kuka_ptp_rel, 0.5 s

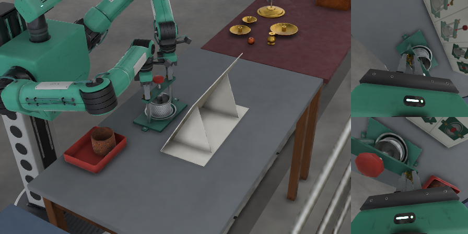R joints 102 2 -92 102 -79 86 -113, 421 129 154, 0 -1 -100, 53 -85 1, 16. L joints -37 126 36 127 -70 69 94, 441 297 153, 0 0 -100, 63 -78 0, 16. Torso joints 521. Camera 1230 -1259 1212, -36 72 -59, 91 41 -5

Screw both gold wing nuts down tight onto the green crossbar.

R: PTP_REL {A1 2.09, A2 -0.05, A3 -2.04, A4 0.21, A5 1.46, A6 -2.48, A7 40.35}
R: GRIP(0.0)
L: PTP_REL {A1 -3.07, A2 -2.28, A3 4.05, A4 0.11, A5 -1.81, A6 2.55, A7 -39.56}
L: GRIP(0.0)
